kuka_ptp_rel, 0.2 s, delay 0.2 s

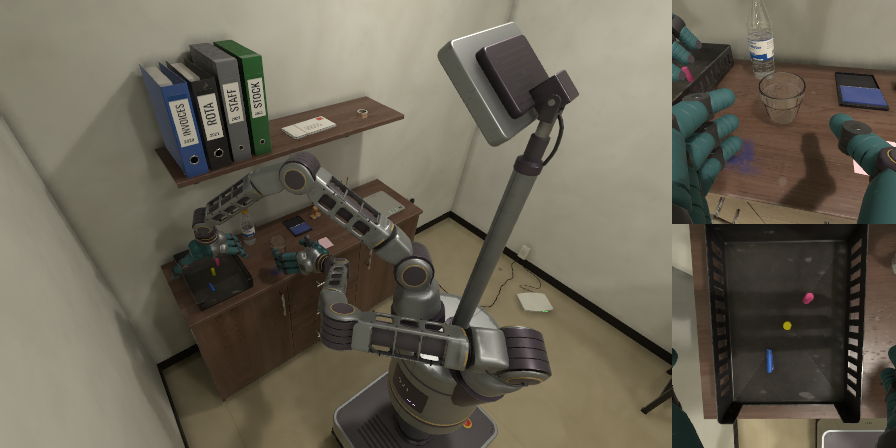R joints 40 35 -11 80 -32 39 154, 532 -897 118, 1 -34 -94, -100 1 -1, 202, tips 0 -150 209, 37 147 215, 0 148 215, -37 148 215. L joints -40 101 48 93 5 -48 18, 184 -788 91, 15 -92 -35, -99 -16 -1, 126, tips 0 78 232, 37 -76 235, 0 -76 235, -37 -76 235. Torso joints 73. Camera 723 282 1263, -46 -61 -65, -81 58 2

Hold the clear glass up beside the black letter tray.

R: PTP_REL {A1 -0.06, A2 -0.03, A3 -0.03, A4 0.05, A5 -0.04, A6 0.00, A7 0.06}
L: PTP_REL {A1 -1.96, A2 1.71, A3 0.13, A4 -5.75, A5 -0.04, A6 3.19, A7 0.10}
L: GRIP(115.4)
L: SET_index({index_x 0.0, index_y 1.3, index_z 0.0})
L: SET_middle({middle_x 0.0, middle_y 1.3, middle_z 0.0})
L: SET_ring({ring_x 0.0, ring_y 1.3, ring_z 0.0})
